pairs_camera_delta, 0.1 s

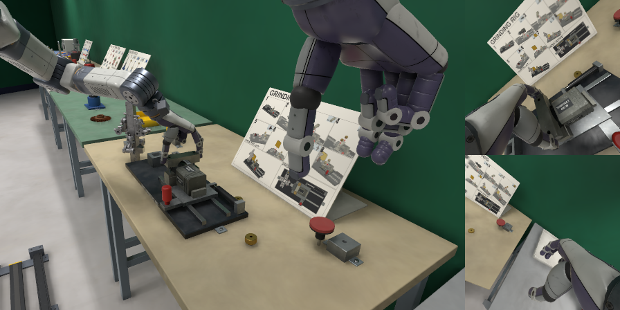R 92 -1 272, -3 92 38, 87 -16 46, 71, tips 15 4 124, 23 90 126, 6 90 125, -10 41 66, -22 39 59. L -142 3 889, -6 92 39, -83 17 -53, 91, tips 14 6 124, 24 -100 125, 7 -100 126, -10 -43 56, -22 -42 51. Base. Camera 466, 4 -92 -38

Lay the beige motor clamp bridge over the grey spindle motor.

R: position x=+0 y=+0 z=+0 grip=+1 thumb thumb_x=+0 thumb_y=+0 thumb_z=+0 index index_x=+0 index_y=+0 index_z=+0 middle middle_x=+0 middle_y=+0 middle_z=+0 ring ring_x=+0 ring_y=+0 ring_z=+0 little little_x=+0 little_y=+0 little_z=+0 | L: position x=+0 y=+5 z=+2 rotation rx=+0.0 ry=+0.0 rz=+0.0 grip=-15 thumb thumb_x=+2 thumb_y=-49 thumb_z=-3 index index_x=-1 index_y=+26 index_z=+3 middle middle_x=-1 middle_y=+25 middle_z=-2 ring ring_x=+0 ring_y=+0 ring_z=+0 little little_x=+0 little_y=+0 little_z=+0 | base forward=+0 left=+0 turn_left=+0.0
